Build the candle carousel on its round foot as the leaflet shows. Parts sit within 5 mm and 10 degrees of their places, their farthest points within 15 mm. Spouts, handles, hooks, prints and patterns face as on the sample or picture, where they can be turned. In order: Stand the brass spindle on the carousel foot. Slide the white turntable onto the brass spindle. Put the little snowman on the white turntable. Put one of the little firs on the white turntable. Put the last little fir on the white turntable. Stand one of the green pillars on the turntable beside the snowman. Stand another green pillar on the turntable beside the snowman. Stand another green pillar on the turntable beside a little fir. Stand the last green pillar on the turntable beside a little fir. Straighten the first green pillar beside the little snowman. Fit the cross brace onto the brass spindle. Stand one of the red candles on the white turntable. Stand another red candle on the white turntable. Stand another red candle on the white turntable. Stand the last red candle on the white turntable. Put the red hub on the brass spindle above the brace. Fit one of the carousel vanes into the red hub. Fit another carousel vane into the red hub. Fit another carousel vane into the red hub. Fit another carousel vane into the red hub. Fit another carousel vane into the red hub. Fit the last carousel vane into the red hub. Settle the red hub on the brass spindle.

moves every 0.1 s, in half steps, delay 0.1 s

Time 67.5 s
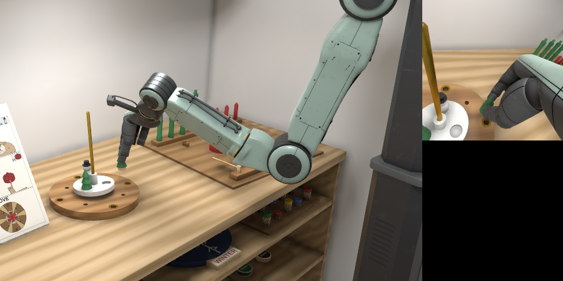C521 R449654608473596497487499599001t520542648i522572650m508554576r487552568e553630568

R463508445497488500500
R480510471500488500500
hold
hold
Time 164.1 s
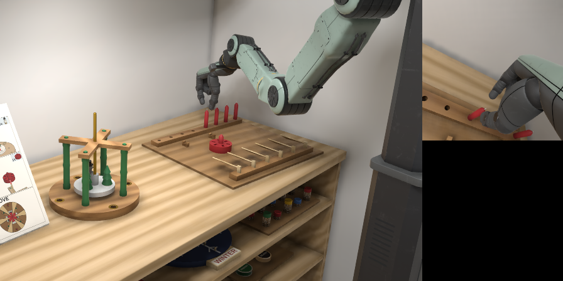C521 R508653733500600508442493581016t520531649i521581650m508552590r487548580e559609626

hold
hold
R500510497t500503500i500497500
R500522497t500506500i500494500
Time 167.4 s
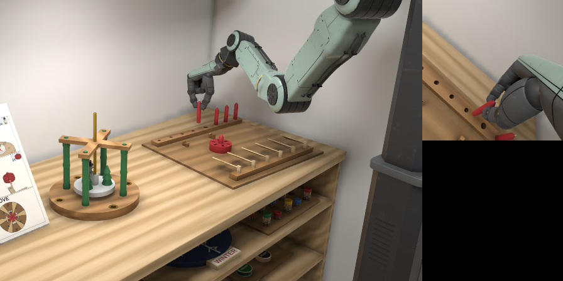C521 R497651718498600506413495549001t520541648i522569650m508554576r486551568e557610624

R425500402496464502500
R426502403497468503500
R426502403497468503500
R425502402497470500500
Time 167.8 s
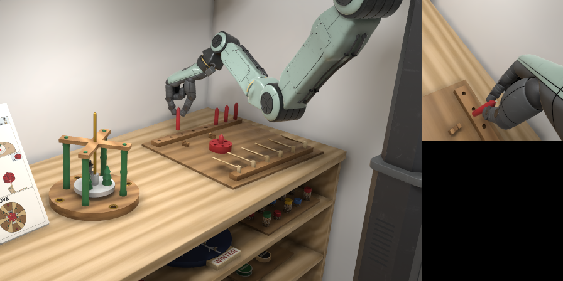C521 R481651696495600504403494524001t520541648i522569650m508554576r486551568e553614617

R425500402497472500500
R425502402496472502500
R425502402496470502500t503510497
R425502404497470503500
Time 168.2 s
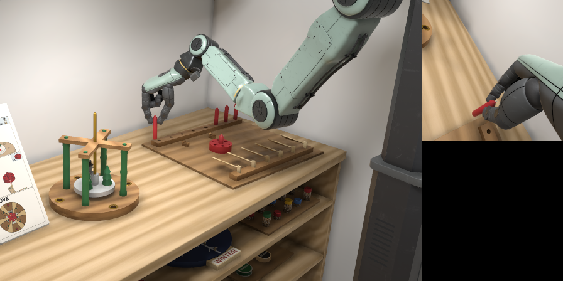C521 R464651674495600502400495502001t520541648i522569650m508554576r486551568e546615610

R425502404499470501500
R426502403499470501500
R425502402497470503500
R426504403496468502500
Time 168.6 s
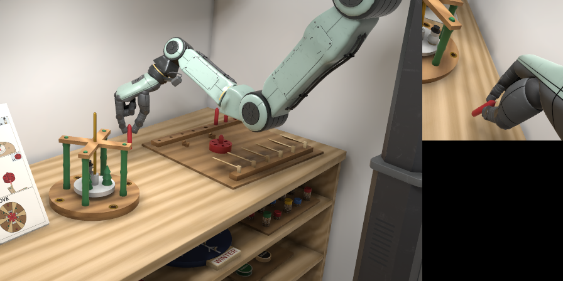C521 R447652652494600500403494478001t521541648i522569651m508554576r486551568e538614605

R428502404499466501500
R428502404500462503500
R432506408499456504500
R440508418499452504500
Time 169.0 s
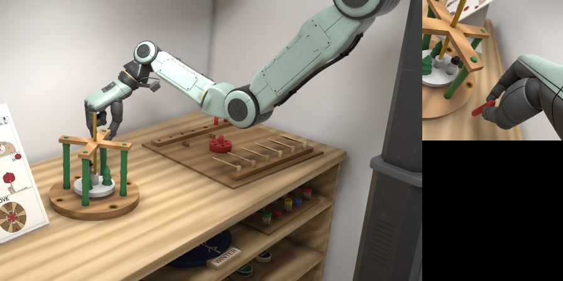C521 R431653631493600497413493452001t521541648i522569651m508554576r486551568e526608602

R456510441502452504500
R474510463502456504500
R488512478502468504500
R495514487504480504500
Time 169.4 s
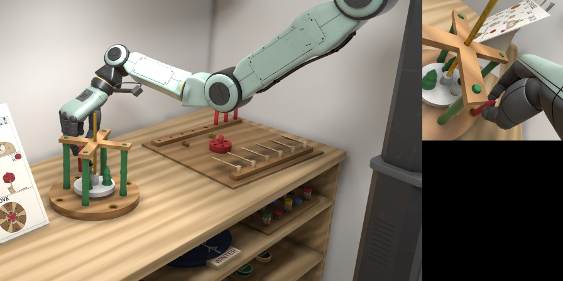C521 R422655618492600496435492425001t521541648i522569651m508554576r486551568e516599603

R500510494
hold
hold
R499504501499500501500
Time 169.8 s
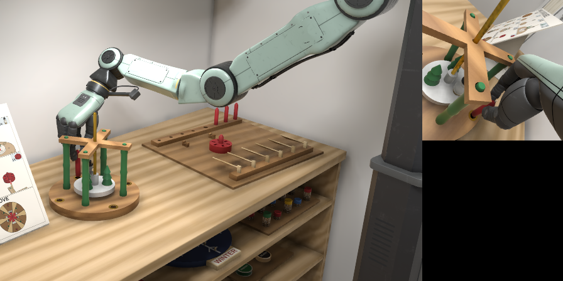C521 R422657617491600497439492421001t521541648i522569651m508554576r486551568e515598603

R499508501499500504500
R500506500
R500504500500500500500
R500504500
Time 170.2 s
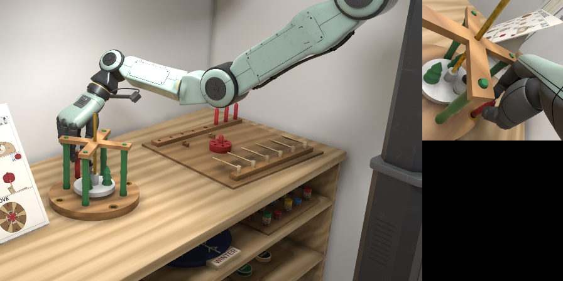C521 R421658617489599497440491421001t521541648i522569651m508554576r486551568e516599603

R500506500
R500508500
R500510500t501509498i501489496
hold
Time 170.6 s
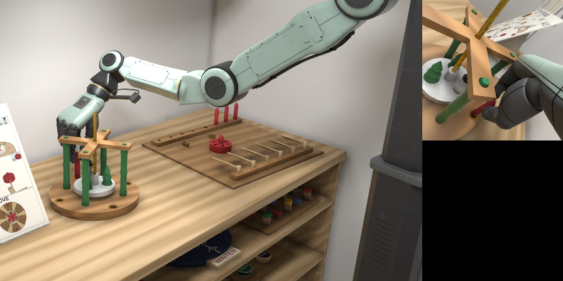C521 R421659617489599497440491421001t521541648i522569651m508554576r486551568e515598603

R501510499
hold
hold
R500500500i502491497
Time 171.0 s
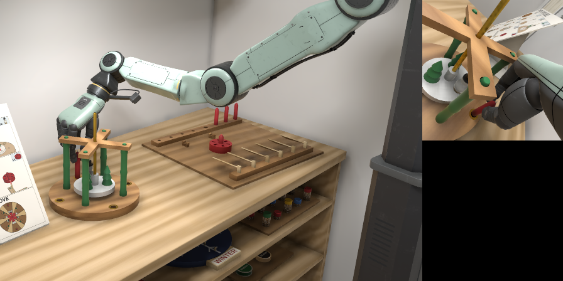C521 R421659617489599497440491421001t520540649i522568650m508554576r486551568e515598603

R500492500
R499492499
hold
hold
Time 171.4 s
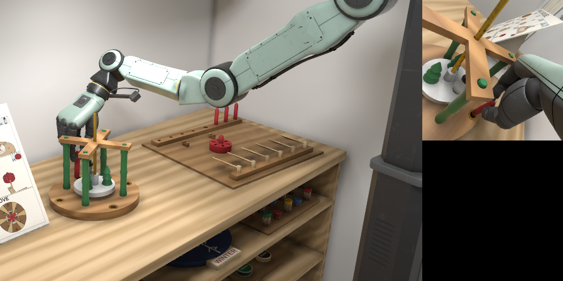C521 R421658617489599497440491421001t520540649i522568650m508554576r486551568e515599603

hold
R500500500506500497500
R500498497510500495500
hold
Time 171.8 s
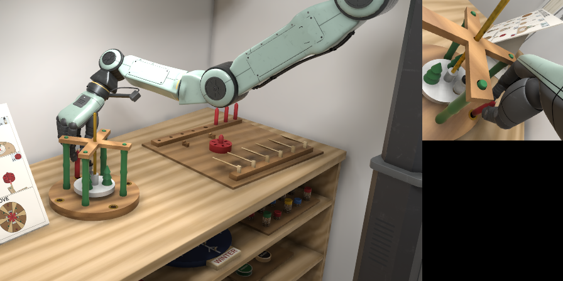C521 R421658617491600499439494421001t520540649i522568650m508554576r486551568e515599602

hold
hold
hold
hold
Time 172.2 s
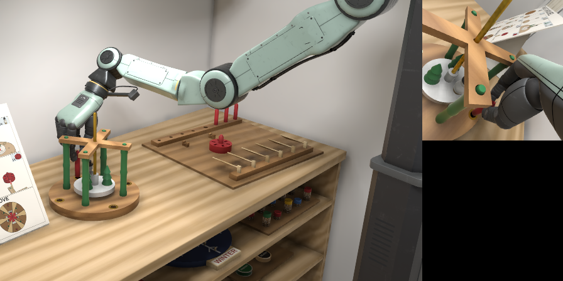C521 R421657617491600501439495421001t520540649i522568650m508554576r486551568e515599601

R500502500
R501504501
R501504501501500501500
Rt502511497
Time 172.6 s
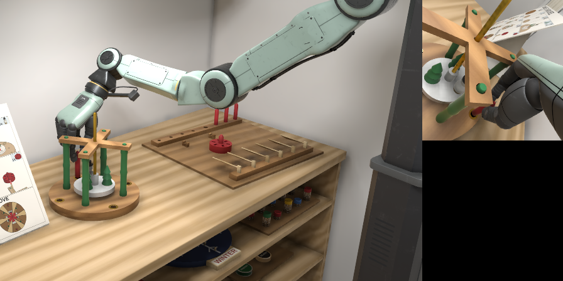C521 R422658617491600501439495421001t520540649i522568650m508554576r486551568e516600601

R500504500
R500506500
R500508500
R500508500
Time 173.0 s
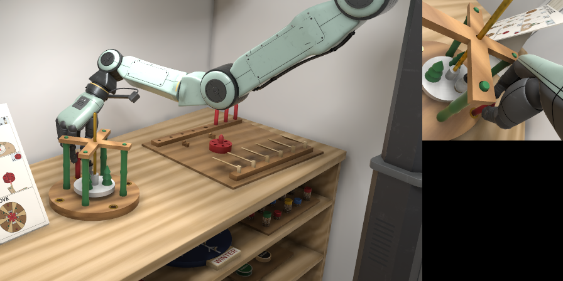C521 R422659617491600501439496421001t520540649i522568650m508554576r486551568e516600601

hold
hold
R500510500t502513496i501489496
R500518500t503518494i502485494
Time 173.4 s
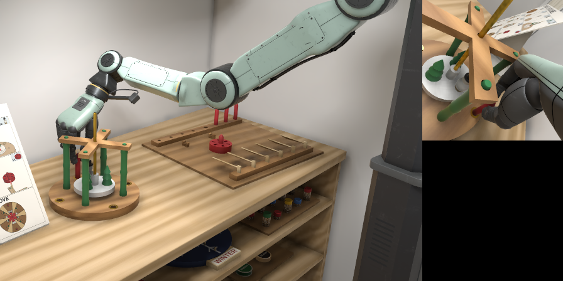C521 R422660617491600501439496421001t520540649i522568650m508554576r486551568e515599601

R500520500i502484494
R501522499
R501522499i503483494
R500518500
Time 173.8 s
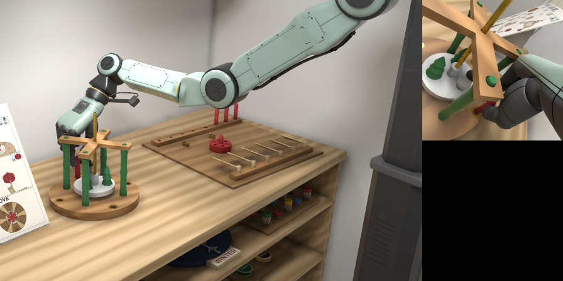C521 R421662617491600501439495421000t520542648i522568650m508554576r486551568e515599601

hold
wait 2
R501518499t503520493i503479492
R501522499t503521492i503478491
R503528500
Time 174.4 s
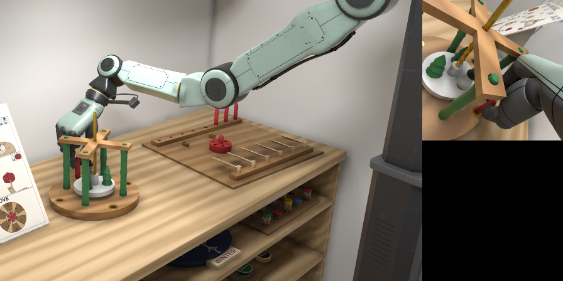C521 R421662617490600502439495421000t520542648i522568650m508554576r486551568e515599602

R501534499500500497500t502521492i504478491
R501538499t502521493
R501542499
hold
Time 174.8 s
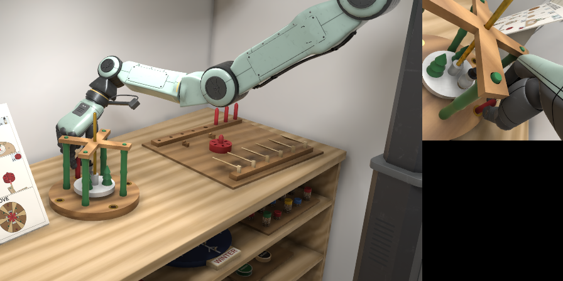C521 R421665617490600502439496421000t518542647i522568650m508554576r486551568e514598602

hold
hold
R507508498t504515495i503485494
R507502498t502505499i501495499
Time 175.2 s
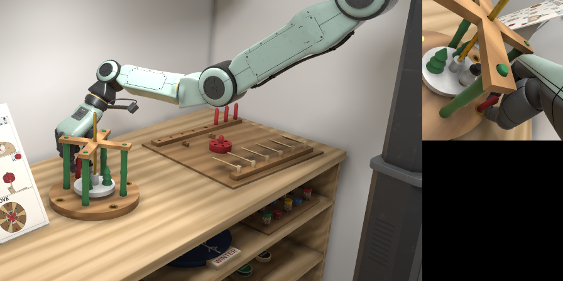C521 R421666618491600502439496421000t516544647i522566649m508554576r486551568e514598602

R504502498t501500500i500500499
R504502498t501499500i499500500
R504490498t501499500i500500499
R503480500500502500500t501499500i500500499
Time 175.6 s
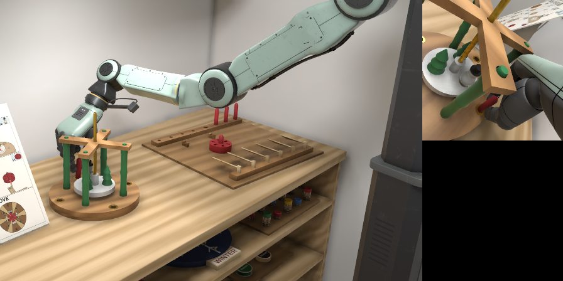C521 R422666617491600502439496421000t516542647i522569650m508554576r486551568e515599601

R499478504499512501500t501498500i500502500
R500482508496526502500t501492500i499509500m500499503r500499503
R502484515497540503500t502491501i499511501m500497505r500498507
R505484527500548506500i499509501m500499508r500497508
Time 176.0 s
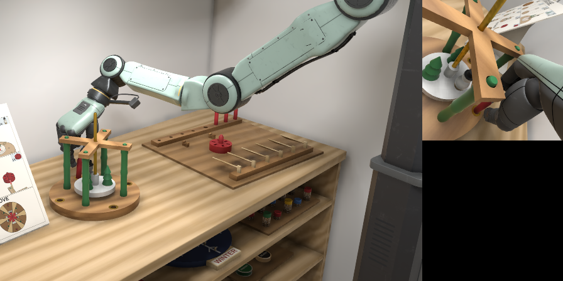C521 R422661619491600501429494430007t517537648i521574649m508553578r487551570e521605599

R520484543503552506500t502497501r500498507
R537486561504552504500m500500504r500499505
R553488581504550501500m500500503r500500503
R567490593506546500500m500500503
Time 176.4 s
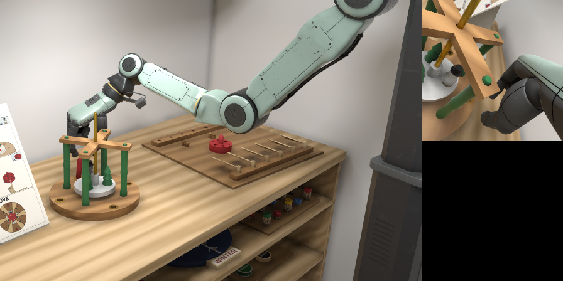C521 R427658630489599507407493463015t519532649i521581650m508552585r487548578e533615596

R575492598506540500500m500500503
R577492597506536500500m500500503
R577494597506532500500m499501502
R577494597504530498500
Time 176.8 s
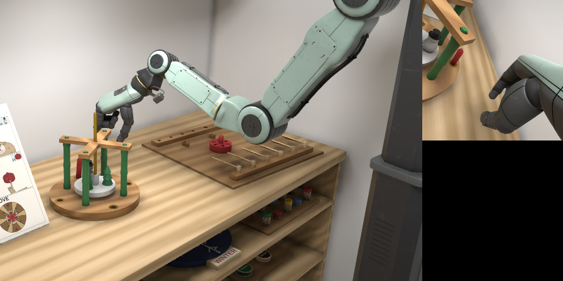C521 R444655652492599514401493493015t519532649i521581650m508552589r487548579e543620598

R577496597504530498500
R577496597506528497500
R577494597506528497500
R577492597506528497500r500500501
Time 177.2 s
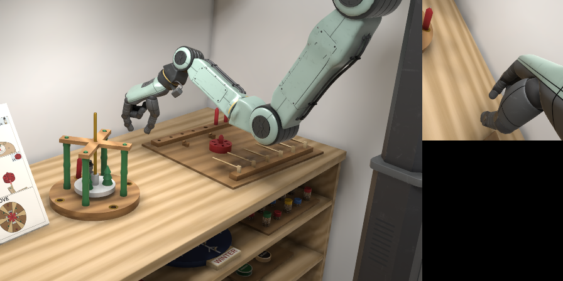C521 R462654674496598518401493515015t519532649i521581650m508552589r487548579e549621602

R578494596504526498500
R577496594503526497500
R575496596503528497500
R577496597506528497500
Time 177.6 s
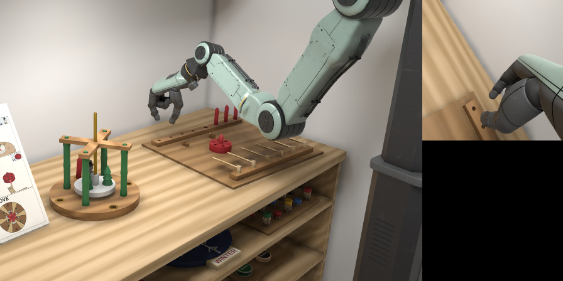C521 R479653696501598520407494535015t519532649i521581650m508552589r487548580e554619609

R578494596506528497500
R577496594503530497500
R575496596504532496500
R577496594504536496500
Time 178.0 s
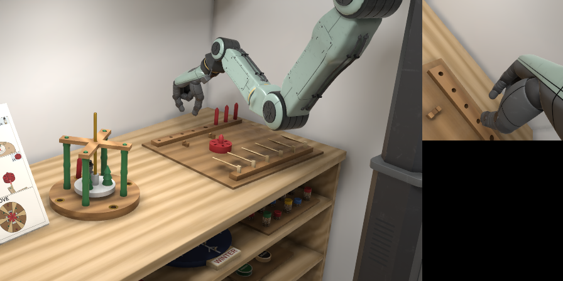C521 R497652717508598521417495556015t519532649i521581650m508552589r487548580e557614618

R574496591506540497500
R568496586506544497500
R548498563504546496500
R527502538506544497500
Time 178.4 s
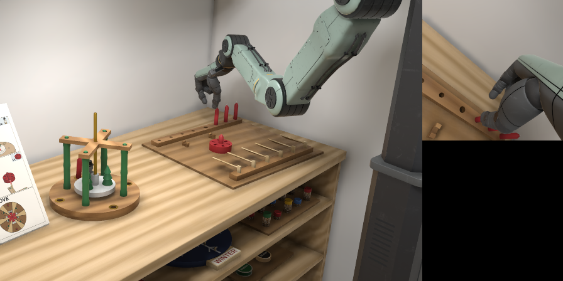C521 R513651737516597519439495579015t519532649i521581650m508552589r487548580e557608627

R511508521504532498500
R503510508503520500500
R500508503503510500500
hold
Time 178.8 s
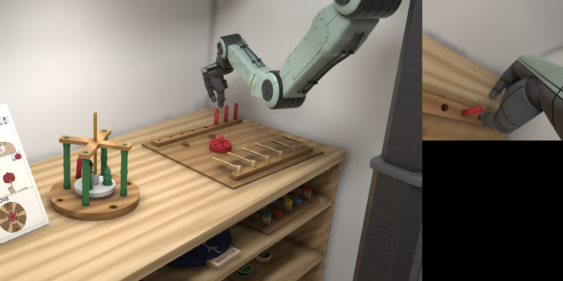C521 R516653741520596517457493590015t519532649i521581650m508552589r487548580e555607627

hold
hold
R500510497t500504500i500496500
R500520497t500505500i500494500
